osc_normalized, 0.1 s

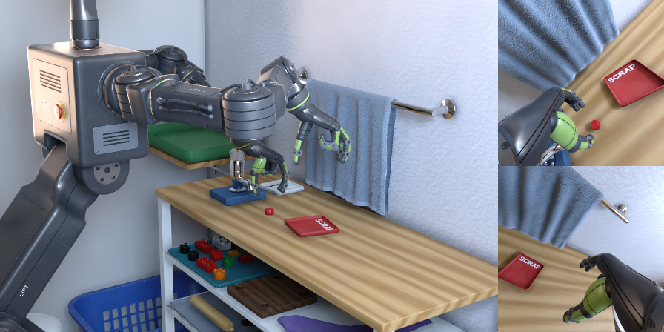R 412 -363 225, 0 1 -100, 93 -36 -1, 92, tips 15 -7 124, 24 101 125, 6 101 125, -10 40 66, -21 39 60. L 474 -99 72, 1 1 -100, -98 21 -1, 57, tips 15 -11 124, 23 -82 126, 6 -83 125, -10 -41 66, -21 -39 60. Base. Camera -692 -1605 681, 57 78 -28, 81 -59 0

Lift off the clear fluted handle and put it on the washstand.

[0.000, 0.000, 0.000, 0.000, 0.000, 0.000, -0.92, 0.000, 0.000, 0.000, 0.000, 0.000, 0.000, 0.000, 0.000, 0.000, 0.000, 0.000, 0.000, 0.000, 0.000, 0.000, 0.000, -0.002, 0.152, 0.000, 0.000, 0.000, -0.17, 0.000, 0.000, 0.000, 0.000, 0.000, 0.000, 0.000, 0.000, 0.000, 0.000, 0.000, 0.000, 0.000, 0.000, 0.000, 0.000, 0.000, 0.000]
